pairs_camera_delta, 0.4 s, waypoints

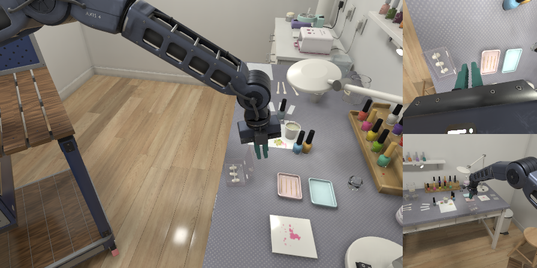R 183 60 779, 23 76 61, 97 -18 -14, 9. Camera 1380, 0 -78 -63

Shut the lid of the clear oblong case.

position x=-54 y=+6 z=+5 rotation rx=+0.0 ry=-3.4 rz=+4.3 grip=+1
